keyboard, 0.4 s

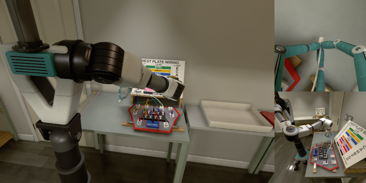R -114 600 1037, -44 89 16, -12 -23 97, 2, tips 0 -7 200, 7 4 201, -6 4 200. Base. Camera 1549, 1 46 89, 100 -2 0

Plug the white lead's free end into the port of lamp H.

> d59 r62 s44 k3 e3 l6 x1 index 0 1 0
